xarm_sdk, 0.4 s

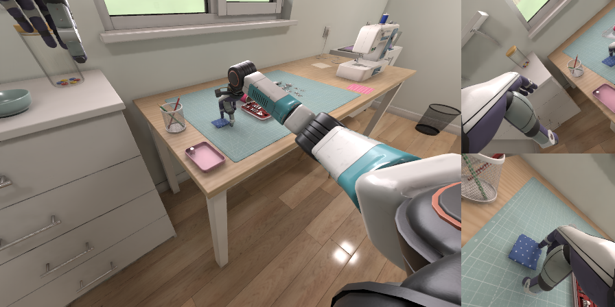R 683 -439 803, -9 2 -100, 98 -17 -9, 43, tips 15 5 122, 15 90 122, 6 36 87, -9 31 79, -18 32 70. L 523 -51 1134, 0 0 -100, -100 0 0, 93, tips 15 10 122, 21 -103 119, 4 -105 123, -13 -106 119, -28 -102 98. Camera 149 -52 1180, 60 -46 -65, -61 -79 0
right.set_servo_cartesian([682.7, -439.3, 802.7, -174.8, -0.2, 80.0])
right.set_gripper_position(394)
right.move_thumb(15.0, 4.8, 122.1)
right.move_index(15.3, 89.8, 122.0)
right.move_middle(5.8, 36.2, 86.5)
right.move_ring(-8.5, 31.5, 78.5)
right.move_little(-18.1, 32.1, 70.2)
left.set_servo_cartesian([522.9, -50.8, 1134.0, 179.9, 0.0, -90.0])
left.set_gripper_position(850)
left.move_thumb(15.0, 9.7, 122.0)
left.move_index(21.2, -103.4, 119.0)
left.move_middle(4.0, -105.0, 122.9)
left.move_ring(-12.5, -105.6, 119.4)
left.move_little(-28.4, -101.5, 98.4)

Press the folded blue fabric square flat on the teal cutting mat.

right.set_servo_cartesian([681.7, -441.2, 798.3, -174.8, -0.2, 80.0])
right.set_gripper_position(391)
right.move_thumb(14.9, 4.8, 122.5)
right.move_index(15.2, 90.3, 122.2)
right.move_middle(5.8, 36.1, 86.5)
right.move_ring(-8.5, 31.5, 77.5)
right.move_little(-17.8, 32.6, 71.1)
left.set_servo_cartesian([523.1, -50.5, 1134.0, 179.9, 0.0, -89.9])
